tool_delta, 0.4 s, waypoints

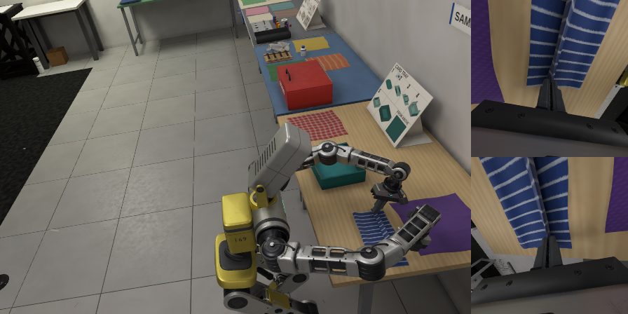R 423 1178 869, -37 93 -1, 93 37 3, 2. L 415 1179 1106, -37 93 -1, -93 -37 -3, 2. Base. Camera 2006, -9 59 80, 99 15 0

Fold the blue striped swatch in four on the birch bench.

R500503500493500500528 L500496500507500500528 B500500500
